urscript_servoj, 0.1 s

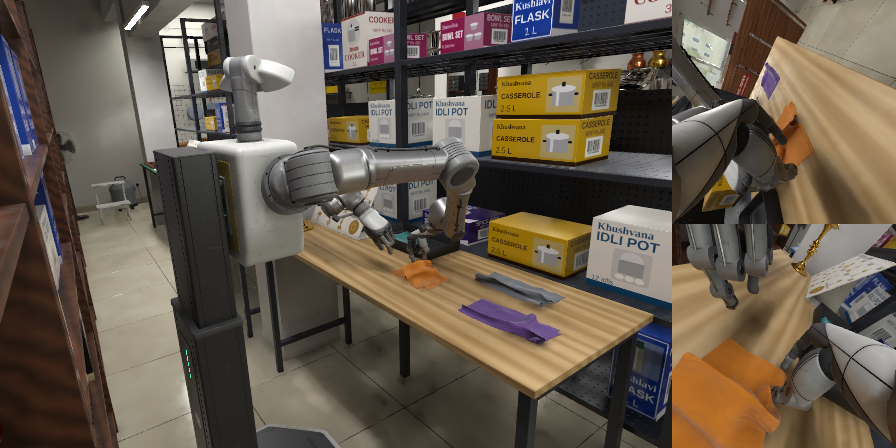R joints 89 26 -127 69 5 26 82, 654 44 25, 0 1 -100, 4 100 1, 17, tips 15 27 134, 16 74 135, 7 47 80, -11 43 71. L joints 68 60 -96 128 27 -31 15, 538 83 88, 43 0 -91, 0 100 0, 20, tips 14 -25 134, 17 -76 135, 7 -47 80, -11 -43 71. Torso joints 733. Base. Camera -340 -1016 597, 51 82 -28, 84 -54 -6
servoj([1.5608, 0.4460, -2.2209, 1.2122, 0.0791, 0.4470, 1.4395]) # right
rq_move(212) # right
set_thumb([0.015, 0.027, 0.134]) # right
set_index([0.016, 0.074, 0.135]) # right
set_middle([0.007, 0.047, 0.080]) # right
set_ring([-0.011, 0.043, 0.071]) # right
servoj([1.1789, 1.0523, -1.6838, 2.2384, 0.4717, -0.5497, 0.2596]) # left
rq_move(205) # left
set_thumb([0.014, -0.025, 0.134]) # left
set_index([0.017, -0.076, 0.135]) # left
set_middle([0.007, -0.047, 0.080]) # left
set_ring([-0.011, -0.043, 0.071]) # left
set_torso([0.733])
set_base([0.000, 0.000, 0.0000])

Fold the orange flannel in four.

servoj([1.5608, 0.4236, -2.2406, 1.1851, 0.0804, 0.4525, 1.4490]) # right
set_index([0.016, 0.075, 0.135]) # right
set_middle([0.006, 0.047, 0.080]) # right
set_index([0.016, -0.077, 0.135]) # left
set_ring([-0.011, -0.043, 0.072]) # left
set_base([0.000, 0.000, -0.0001])
